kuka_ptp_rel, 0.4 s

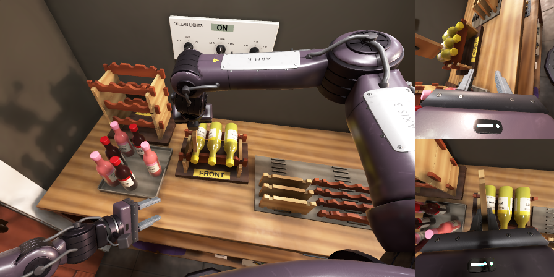R joints 99 20 -104 90 -74 -20 -10, 596 -69 250, 48 -8 -87, -18 -98 0, 11. L joints 65 72 -122 123 9 -2 -9, 373 98 123, 41 -73 -54, -68 16 -72, 47. Torso joints 818. Base. Head -12 50. Camera 131 -14 725, 62 -14 -77, -21 -98 0

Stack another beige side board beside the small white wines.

R: PTP_REL {A1 -2.61, A2 -11.24, A3 -4.84, A4 -12.46, A5 1.63, A6 1.35, A7 7.11}
R: GRIP(0.3)
L: PTP_REL {A1 0.02, A2 -0.10, A3 0.01, A4 0.19, A5 -0.02, A6 -0.34, A7 -0.03}
